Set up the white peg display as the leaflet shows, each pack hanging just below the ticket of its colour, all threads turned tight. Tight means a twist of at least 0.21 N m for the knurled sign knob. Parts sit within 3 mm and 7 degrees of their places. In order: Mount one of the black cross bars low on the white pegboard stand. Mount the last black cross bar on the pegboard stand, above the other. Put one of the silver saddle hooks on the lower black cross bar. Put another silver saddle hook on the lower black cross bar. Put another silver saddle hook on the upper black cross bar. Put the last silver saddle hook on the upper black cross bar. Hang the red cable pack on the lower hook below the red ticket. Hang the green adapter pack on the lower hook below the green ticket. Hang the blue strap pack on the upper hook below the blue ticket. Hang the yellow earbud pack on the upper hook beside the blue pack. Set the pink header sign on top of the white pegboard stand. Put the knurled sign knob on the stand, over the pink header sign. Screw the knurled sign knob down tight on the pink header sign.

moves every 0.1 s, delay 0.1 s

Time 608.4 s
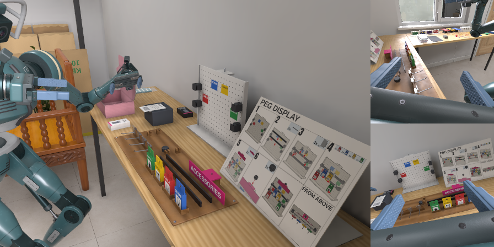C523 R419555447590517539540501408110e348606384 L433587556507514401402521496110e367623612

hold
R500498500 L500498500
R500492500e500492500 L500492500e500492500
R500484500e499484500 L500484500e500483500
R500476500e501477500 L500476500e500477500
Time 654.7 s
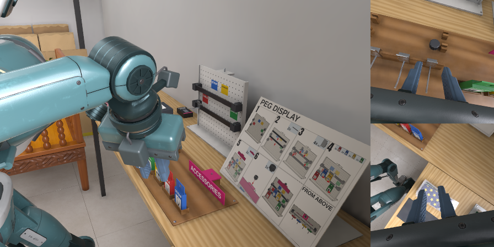C523 R488566358511591541596501473022e426526287 L461625507565569532546498411037e370577538

L508509504
L506507503
L503504501
hold
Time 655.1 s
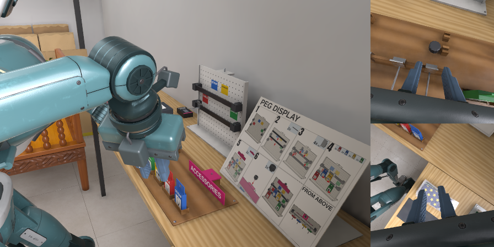C523 R488566358511591541596501473022e426526287 L465628508565569532546498411037e371578537

L500500500
L500500500500500500463
hold
hold
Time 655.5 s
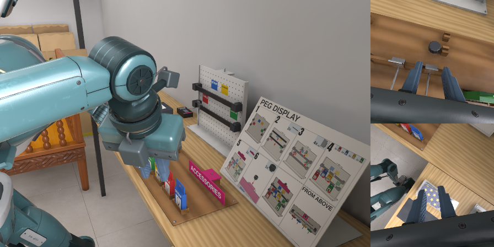C523 R488566358511591541596501473022e426526287 L465628508565569532546498411028e371578537

hold
hold
hold
L499494500
L499487501
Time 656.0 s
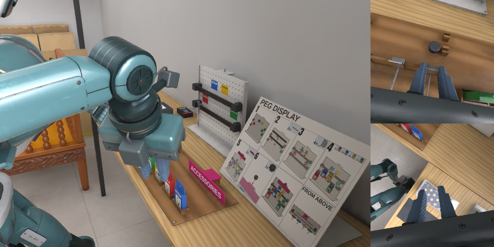C523 R488566358511591541596501473022e426526287 L465627508565569532546498411021e371578537

L499478501
L502472501499500501500
L514468501e514490504
L527468501e526495501
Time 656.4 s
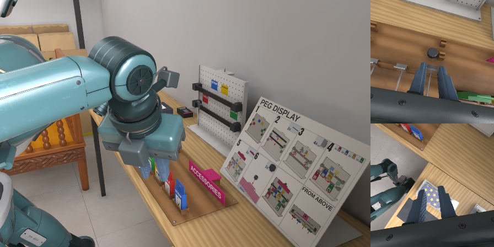C523 R488566358511591541596501473022e426526287 L466617509564570532546498411021e373574539

L540474501
L548482501
L552486502
L552486501500500501500
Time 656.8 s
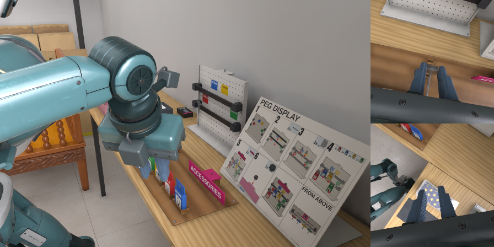C523 R488566358511591541596501473022e426526287 L488607509564570532546498411021e389576536

L551485501
L551486501
L552486502500500500500
L552486502
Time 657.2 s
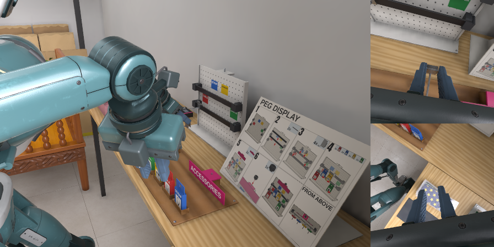C523 R488566358511591541596501473022e426526287 L507602510563571532546498411021e408574530

L550488504500500500500
L547491507
L543495511
L538498513
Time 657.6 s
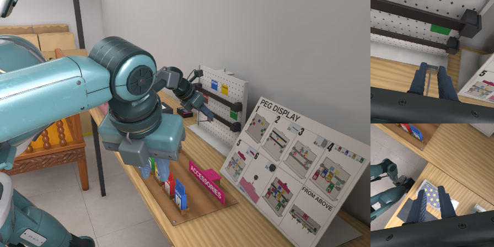C523 R488566358511591541596501473022e426526287 L526597513563571531546498411021e422570521

L528500511
L517501508
L507501505
hold
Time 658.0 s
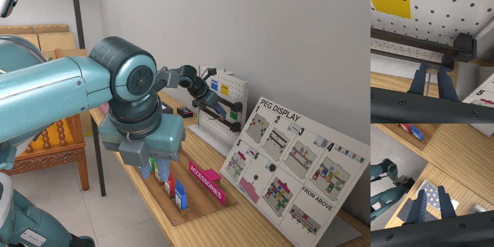C523 R488566358511591541596501473022e426526287 L535597516563571531546498411021e428568517

hold
hold
L504501502
L508502504500500501500
L512504505
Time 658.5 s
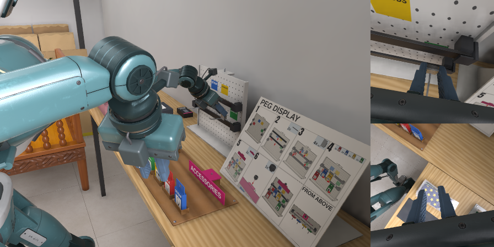C523 R488566358511591541596501473022e426526287 L536598517563571531546499411021e429568515

L511506506499500501500
L507509504
L503510502
L500511500
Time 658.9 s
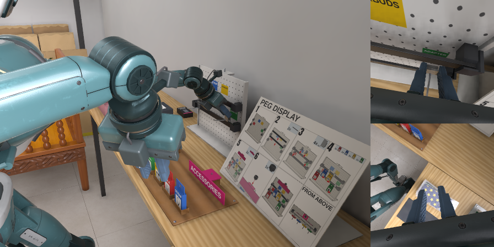C523 R488566358511591541596501473022e426526287 L540601519562572531546498411021e431567513

L500511500
L500510500
L500509499
hold
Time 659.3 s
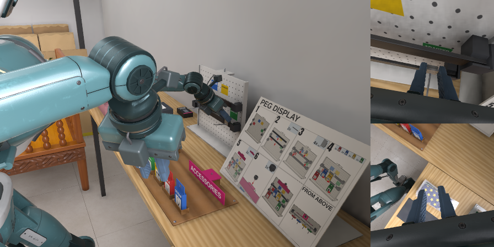C523 R488566358511591541596501473022e426526287 L540605519562572531546498411021e431569512

L499502500
hold
hold
hold
L500501500500499501510
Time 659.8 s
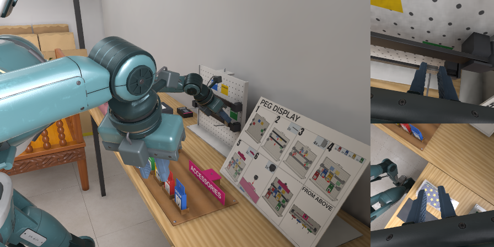C523 R488566358511591541596501473022e426526287 L540605519562572531546498411021e431569512

L500501501500499501509
L500500500500500500500
hold
L499499500
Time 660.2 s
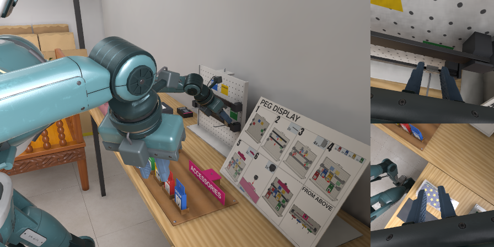C523 R488566358511591541596501473022e426526287 L539605519562572531547498412030e431569512

L496495499
L491491496
L479487489
L468486484500500501500
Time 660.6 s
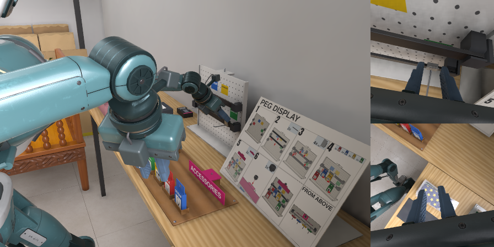C523 R488566358511591541596501473022e426526287 L535602517562572531547498412030e428570516

L457489485499500502500
L450494489
L446502499499499503500
L446506508498500503500
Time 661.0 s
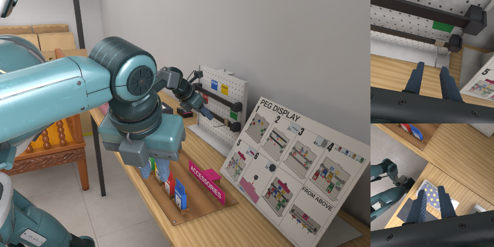C523 R488566358511591541596501473022e426526287 L515600512560574531547499412030e415572526

L446509514498500504500
L446509516498500504500
L447509516498500504500
L447510516498500504500
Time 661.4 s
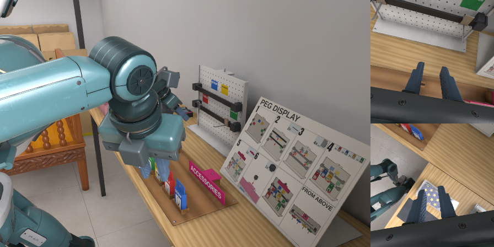C523 R488566358511591541596501473022e426526287 L493603518557577529547499412030e396572536

L447510516498501504500
L446510516498501504500
L446509516
L447509516499500503500
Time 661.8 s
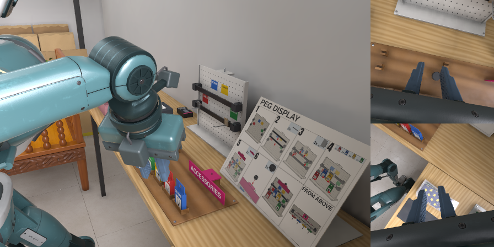C523 R488566358511591541596501473022e426526287 L471607524554580526546499411030e373566542

L447509516498500504500
L449510516498500504504
L455516514499500503500
L464522510499500503505
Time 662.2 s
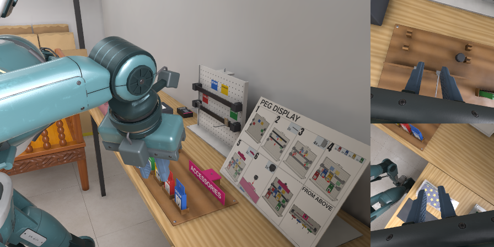C523 R488566358511591541596501473022e426526287 L450612530550583525546499411034e353552542

L479522506
L492517502
L499510500
hold
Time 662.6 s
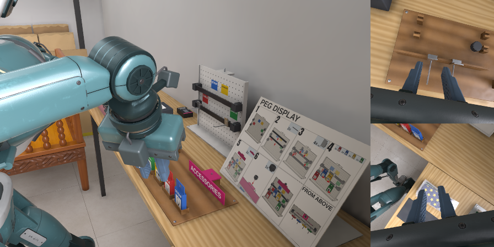C523 R488566358511591541596501473022e426526287 L444619532549584524546499411036e350550541

hold
hold
L504505503
L508511505499500500500
L511516505
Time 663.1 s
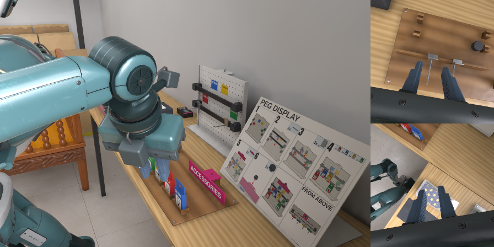C523 R488566358511591541596501473022e426526287 L445621533548584524546499411036e351552542

L512518505499499501500
L510516505
L507512504
L504506502
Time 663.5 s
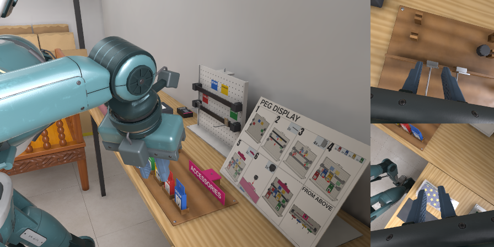C523 R488566358511591541596501473022e426526287 L450628535547585523547498412036e356558542

hold
hold
L500500500500500500464
hold
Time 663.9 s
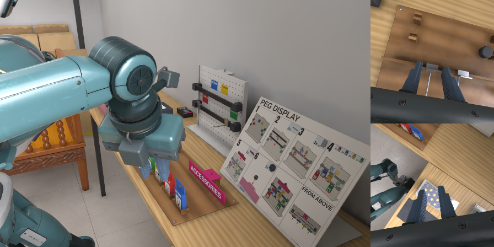C523 R488566358511591541596501473022e426526287 L451629535547585524547499411035e356558542

hold
hold
hold
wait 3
L500494500
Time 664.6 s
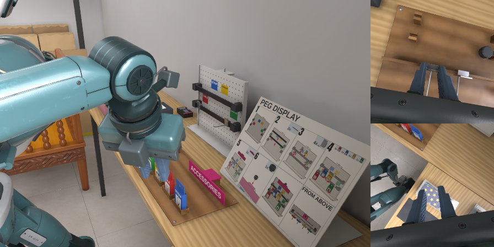C523 R488566358511591541596501473022e426526287 L451629535547585524547499411021e356558542

L500487499
L500477500
L502470500
L510464501
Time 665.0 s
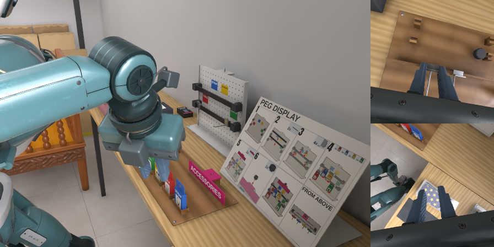C523 R488566358511591541596501473022e426526287 L451620535548585524547499412021e355555542

L522460502
L533462503499500500500
L541467504499500501500
L544469504e545513501
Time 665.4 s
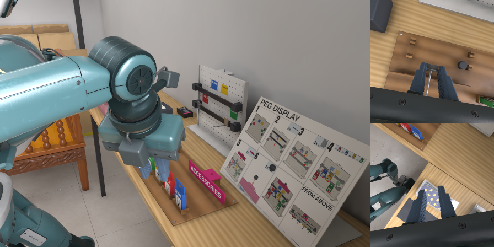C523 R488566358511591541596501473022e426526287 L463605536547585523547498412021e364559543

L545469504
L544468505
L544469505500500501500
L544469505
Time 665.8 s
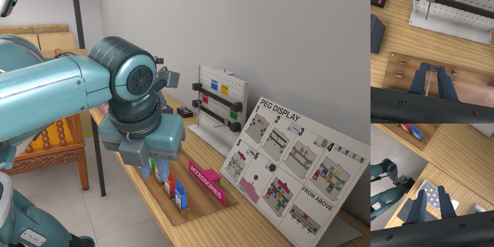C523 R488566358511591541596501473022e426526287 L481591538546586522546498411021e384561542

L544469504
L544472506
L543477509500500500500
L541486512
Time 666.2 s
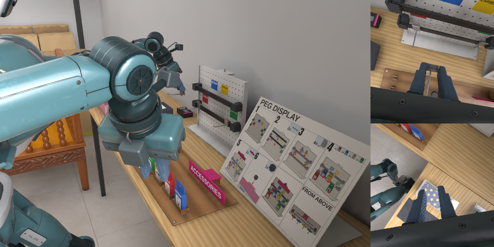C523 R488566358511591541596501473022e426526287 L499580541545586522546498411021e404558537

L537492513
L528497512
L518500509
L508501505
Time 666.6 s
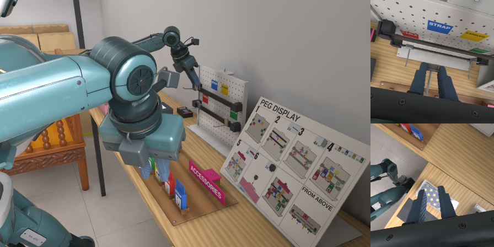C523 R488566358511591541596501473022e426526287 L512577546545587522546498411021e416554531

hold
hold
L506501503
L512501507501500499500
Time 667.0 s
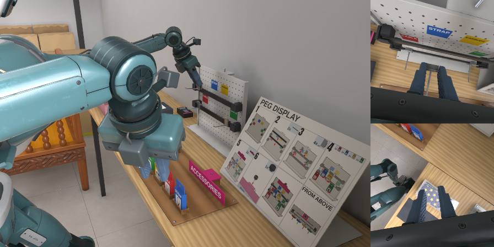C523 R488566358511591541596501473022e426526287 L513578547545586522547498412021e417554530

L520501511
L523502513501499498500
L518506509
L510510505
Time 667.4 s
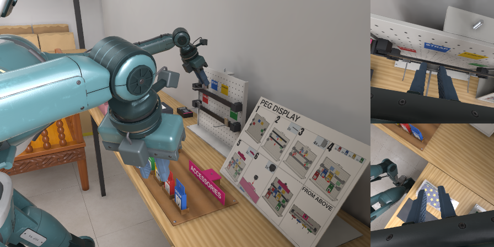C523 R488566358511591541596501473022e426526287 L521579551547585523547498412021e424552525

L504513502
L501513500501500500500
L500512500
L499511500
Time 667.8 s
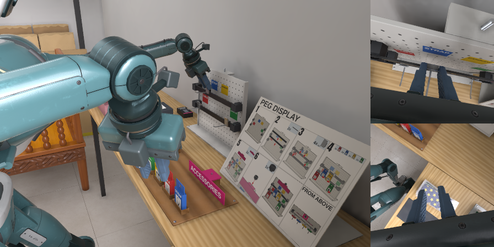C523 R488566358511591541596501473022e426526287 L522584551547585524547499412021e424554525

L499508500
hold
hold
L501500500
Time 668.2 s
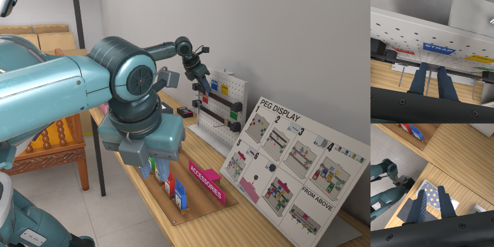C523 R488566358511591541596501473022e426526287 L522586551547585524547499412021e424555525

L501499500500500500510
L500499500500500500509
hold
hold
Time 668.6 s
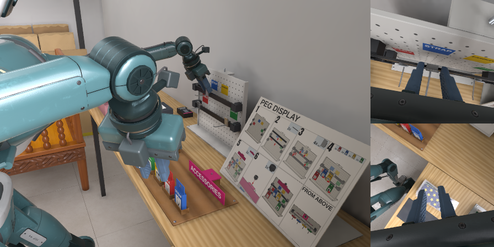C523 R488566358511591541596501473022e426526287 L522585551547585524547499412030e424555525

L500499500
L497495499
L493489496
L481485490499500500500
L469485484499500501500
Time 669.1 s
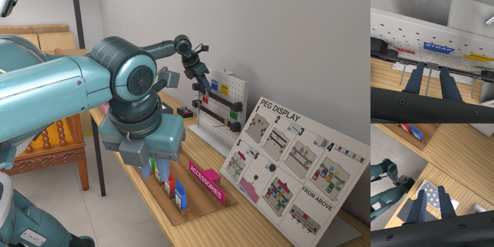C523 R488566358511591541596501473022e426526287 L520582550547585524547499412030e420555528

L459492480
L454501477499500501500
L452512478e457510521
L453521479
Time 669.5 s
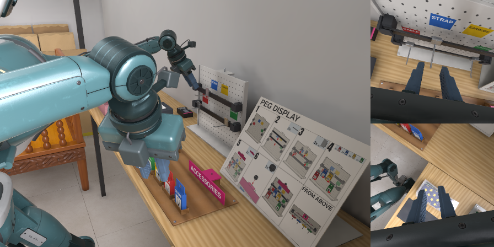C523 R488566358511591541596501473022e426526287 L503580541547585524547498412030e404559537

L454527480500501500500
L455528481
L456528481500501500500
L456529481
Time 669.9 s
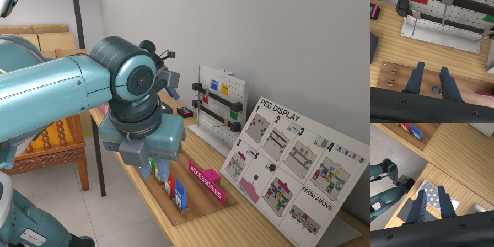C523 R488566358511591541596501473022e426526287 L484591533547585524547499411030e386563542

L455529481500501500500
L455528481
L456527481500500499500
L458528482500500499504
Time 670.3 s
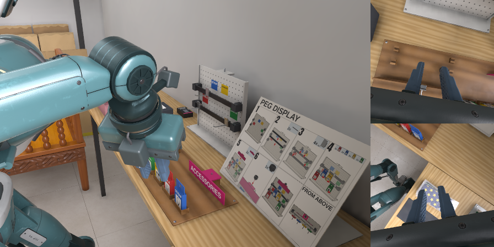C523 R488566358511591541596501473022e426526287 L466603525548584524546499411030e369561543

L464531485
L473532488500501500503
L485528493
L494519497
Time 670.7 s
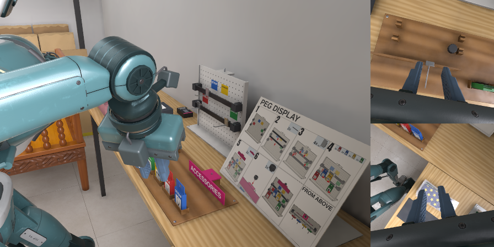C523 R488566358511591541596501473022e426526287 L452615519549584524545499411036e360560542

L500510500
hold
hold
hold
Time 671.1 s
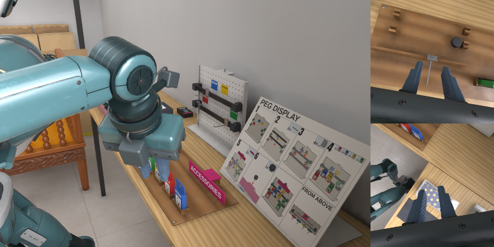C523 R488566358511591541596501473022e426526287 L452619519549584523545499411036e360561542

L503505502500499501500
L507512503499499501500
L509517504499499501500
L510519505
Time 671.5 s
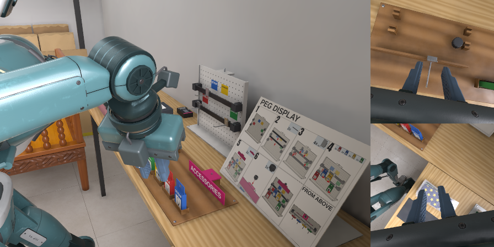C523 R488566358511591541596501473022e426526287 L454622520548585523546498411036e363564542

L509517505500499500500
L507513503
L504506501
hold
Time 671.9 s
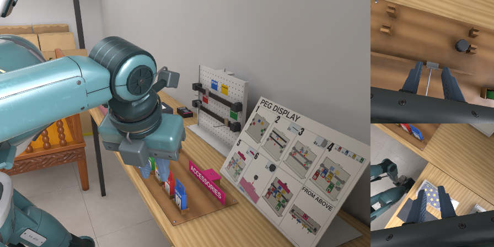C523 R488566358511591541596501473022e426526287 L457629521548585523547498412036e365567541

L500500501
L500500501500500500464
hold
hold
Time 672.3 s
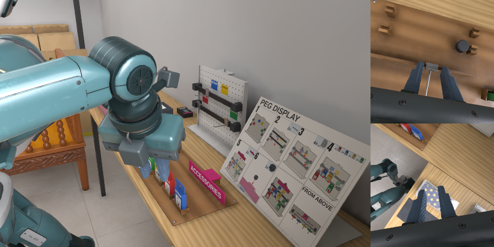C523 R488566358511591541596501473022e426526287 L457629522548585523547498412023e365567541

hold
hold
hold
L500494500
L500487500
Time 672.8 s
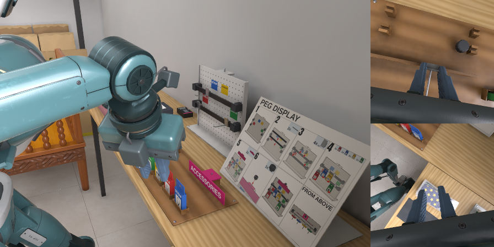C523 R488566358511591541596501473022e426526287 L457628522548585524547498412021e365567541

L501477500500500501500
L503469500
L512463500
L523461500
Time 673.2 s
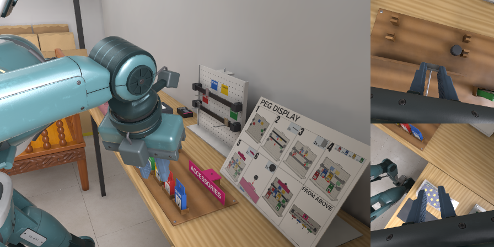C523 R488566358511591541596501473022e426526287 L459616522547585524547499412021e366564542

L535463500
L542467501
L545469501500500501500
L545469501
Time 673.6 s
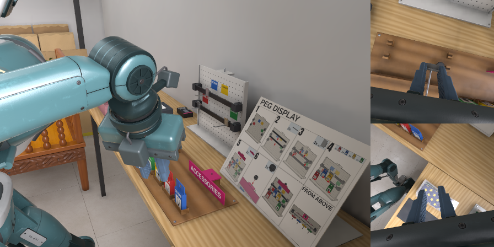C523 R488566358511591541596501473022e426526287 L475601522546586523547499412021e383566541

L545469501499500500500
L546469501
L546469501500500500500
L545470501
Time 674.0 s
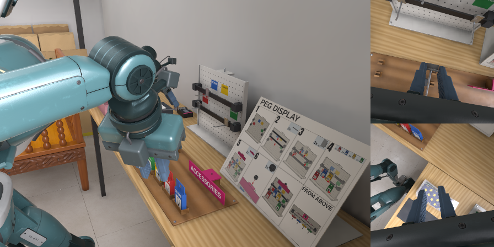C523 R488566358511591541596501473022e426526287 L494588523546586522547498412021e402564536

L544473503500499500500
L544477506
L542485510500500500500
L538492513
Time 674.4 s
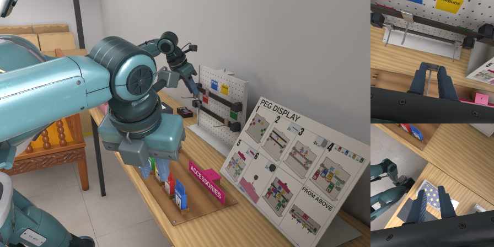C523 R488566358511591541596501473022e426526287 L512579525545587522547498412021e419558528

L528498513
L518500509
L509501505
hold
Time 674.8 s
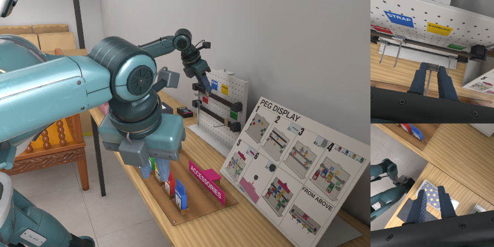C523 R488566358511591541596501473022e426526287 L521578529545587522547498412021e425555523

hold
hold
L505500503
L512500507500500499500
L520501511500500498500
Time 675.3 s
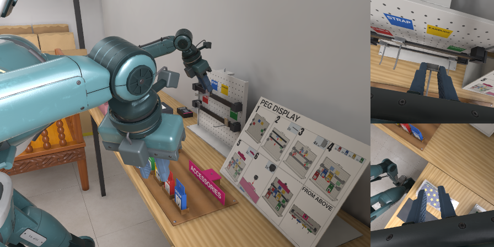C523 R488566358511591541596501473022e426526287 L522578530545586522547498412021e427554522

L523502513501499497500
L518505510
L509510505501500499500
R500500500 L503513502
